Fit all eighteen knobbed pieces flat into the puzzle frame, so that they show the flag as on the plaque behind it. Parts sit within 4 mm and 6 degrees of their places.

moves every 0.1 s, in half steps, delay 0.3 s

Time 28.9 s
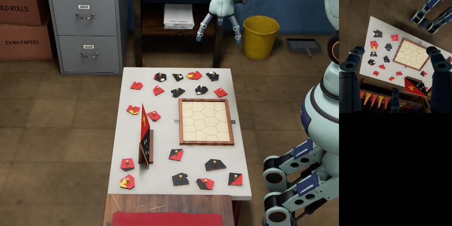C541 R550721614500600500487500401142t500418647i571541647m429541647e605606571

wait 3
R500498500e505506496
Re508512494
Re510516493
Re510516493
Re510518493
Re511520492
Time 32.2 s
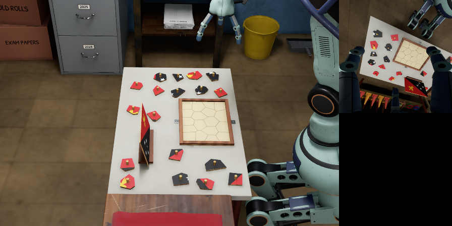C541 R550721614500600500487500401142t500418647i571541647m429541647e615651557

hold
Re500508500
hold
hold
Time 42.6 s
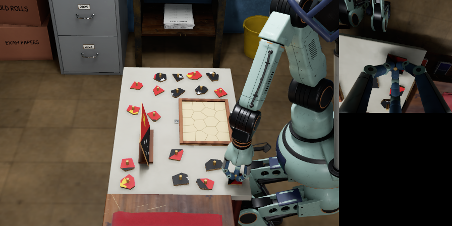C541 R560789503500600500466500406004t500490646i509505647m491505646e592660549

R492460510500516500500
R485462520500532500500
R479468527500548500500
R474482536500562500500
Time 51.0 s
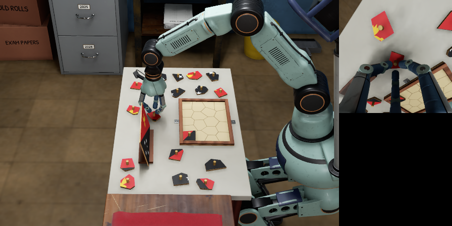C541 R491785581501600500596499530017t500483646i514508646m486508646e563677569

hold
hold
Rt500504500i496498500m504498500
hold
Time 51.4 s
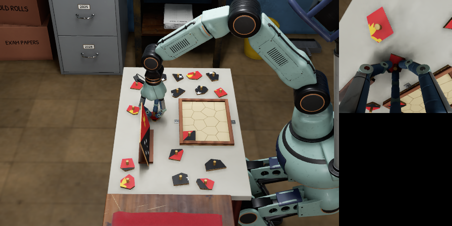C541 R491789581501600500596499530017t500483646i514508646m486508646e562679569

Rt500504500i496498500m504498500
Rt500504500i496497500m504497500
Rt500504500i496497500m504497500
Rt500499500i499499500m501500500
Rt500504498i493496496m507496496
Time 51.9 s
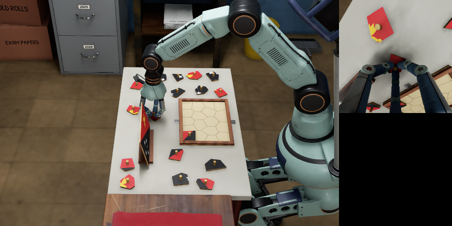C541 R491789581501600500596499530010t500487646i511507647m489507647e562679569

Rt500509495i487493492m512493492
R500498500t500513493i484491489m516491489
R500488500
R502474499
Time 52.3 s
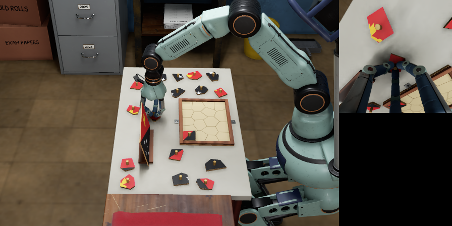C541 R491789581501600500596499530006t500488647i510505647m490505647e562679569

R507464497500494500500m514492491
R516460491500484500500
R530462484500470500500
R547468477500458500500
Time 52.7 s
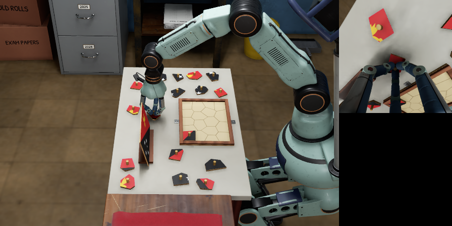C541 R491787581501600500596499530004t500489646i508505646m492505646e563678569

R560482468500442500500
R570494462499432498500
R575500462499430498500
R575500462499430498500
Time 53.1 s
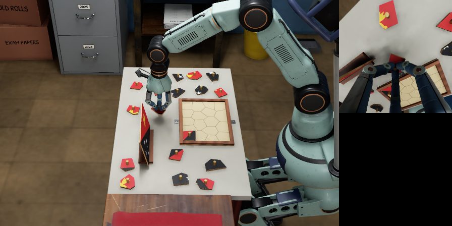C541 R495779579500600500589500545004t500489646i508505646m491505646e571671567

R568500465499434498500
R559502469500442500500
R545510478500458500500
R530520484499472498500
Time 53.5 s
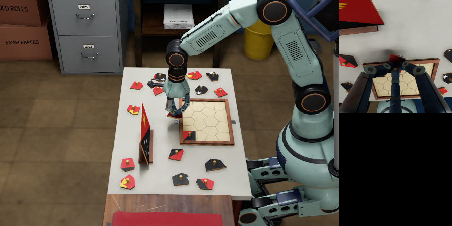C541 R513778570500600500552500586004t500489646i508505646m491505646e583664564

R517528490499482498500
R509528496497490499500
R504522498
R500516500500500500500
